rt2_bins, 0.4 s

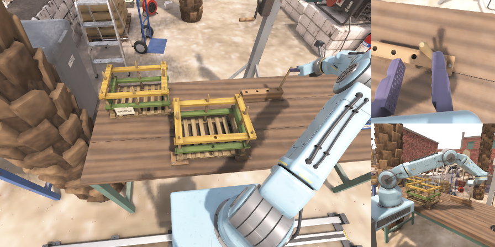R 667 -431 217, 73 27 -63, 35 -94 0, 34. Base. Head -6 54. Camera 12 177 756, 58 -6 -81, -10 -100 0

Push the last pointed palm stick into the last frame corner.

0 145 138 106 128 128 126 253 128 128 128 128 128
